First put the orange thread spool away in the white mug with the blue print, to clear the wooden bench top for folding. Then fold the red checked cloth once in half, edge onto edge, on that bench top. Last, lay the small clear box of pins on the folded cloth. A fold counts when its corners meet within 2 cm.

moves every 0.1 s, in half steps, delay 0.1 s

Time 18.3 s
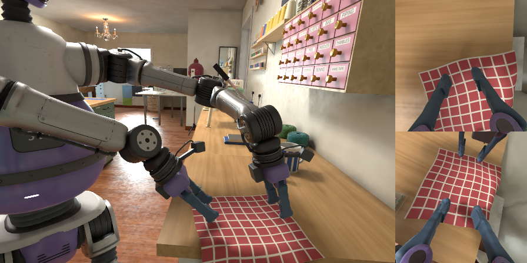C514 R510576362568572511516500401045e405503327 L553578369533594506517500401044e511514441

R501516498e499518502 L500514500
R500506500e498508499
hold
hold
hold
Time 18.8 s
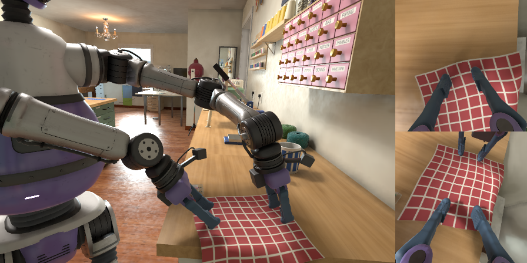C514 R510578362569572511516500401045e405506327 L553579369533594506517500401044e511515441

hold
R500504500 L500506500
R500512500 L500514500
R502518501 L499518497
R502518501 L499514497
R500512500 L498510499
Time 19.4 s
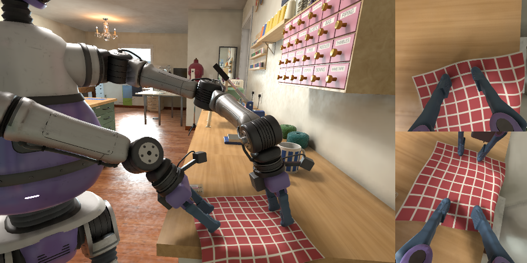C514 R511580362569572511516500401045e405508328 L553581369534594506517500401044e510516441

R500508500499500502497 L498510499
R500506500499500502496
R500506500500500500508
R501506498500500500490 L498510499500500500490
R499506497499500502490 L498510499500500500490
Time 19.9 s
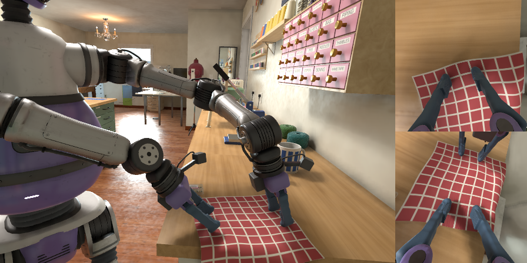C514 R511580362569571511516500401043e405508328 L553581369534594506517500401044e510516441

R500506500499500502490 L498510499499500502490
R500508500499500502490
R501506498500500500490 L500510500502500501490
R501506498500500500490 L500510500502502501490
R501508498501502503490 L500510500500502500490
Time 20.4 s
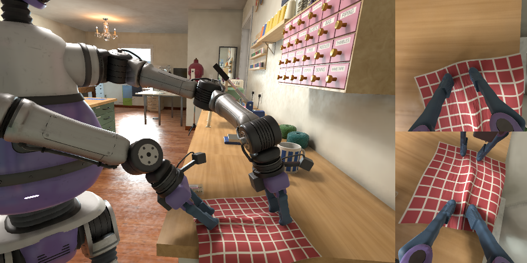C514 R511580362569571511517500401022e405508328 L553582369534594506516500401025e510516440

R501508498501502503490 L499508502499500502490
R500506500499500502490 L500508500499500502490
R500506500499500502490 L503506499500500500492
R500506500500500500493 L500506500500500500493
R500506500500500500494 L500506500
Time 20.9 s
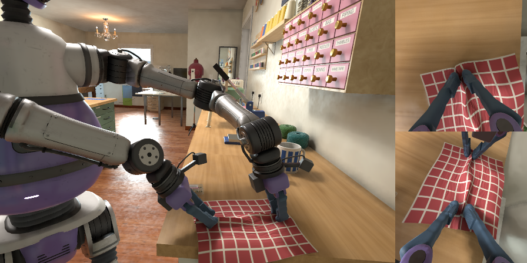C514 R511581362569572511516500401004e405508328 L553582369533594506516500401006e510516441

L500506500500500500495
R500506500500500500495 L500508500
L500508500
R500504500
L500510500
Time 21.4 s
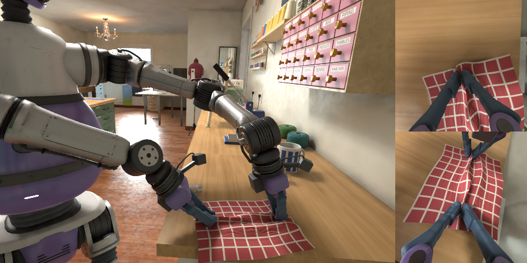C514 R511581362569571511516500401002e405508328 L553582369534594505517500401002e510516441

R500506500
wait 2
R499490502501500503500 L501492504
R499470508501502504500 L500472506502502501500
R499446516501504503500 L501446511502504501500
R497432528504506501500 L498430518504506501500
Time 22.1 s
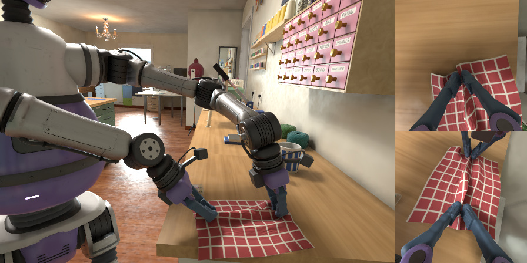C514 R511575364568572511515501401002e406503327 L553576370534594506515501401002e511514443

R493428540508508501500 L497428528510508501500
R491432552512510502500 L495432536514510502500
R490434556515512501500 L491434539516512503500
R491436560516512501500 L491434541516512501500
R490444558518512502500 L489444541518512502500
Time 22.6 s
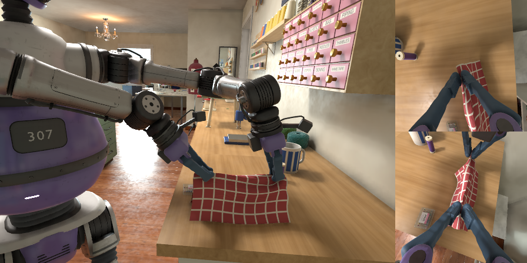C514 R508555378568572512505512401002e407493328 L551557380533593513505512401002e513505450

R489454553519512500500 L490456537518512502500
R493470542515510501500 L493470527516508501500
R495482528510508501500 L494482517513506500500
R498492514506504500500 L498492508
L499498502
